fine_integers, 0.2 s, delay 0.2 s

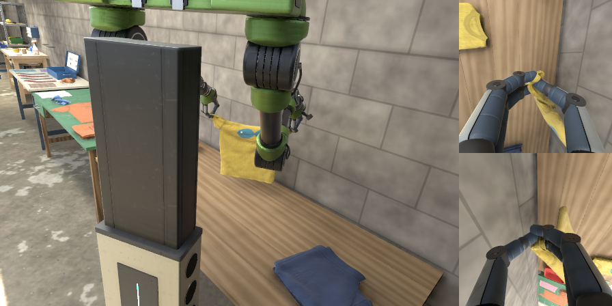R 752 -218 419, 41 1 -91, -85 37 -38, 0, tips 0 -4 141, 12 0 143, -12 8 145. L 750 220 419, 41 0 -91, 79 -49 35, 0, tips 0 5 142, 12 -5 144, -12 -5 144. Base. Camera -633 -384 850, 87 31 -39, 36 -93 7
75172,-21821,41927,-15518,22979,-3236,0,0,-357,14137,1152,31,14277,-1152,783,14503,75010,22014,41855,24934,14533,5348,0,0,511,14155,1152,-532,14352,-1152,-526,14380,0,0,0

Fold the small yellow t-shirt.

76739,-21845,35497,-15503,22955,-3254,0,0,1468,13030,1151,-1165,13624,-1152,-1172,13537,76601,22014,35467,24985,14444,5331,0,0,-1393,13015,1152,1066,13554,-1151,926,13645,-5,-3,-2
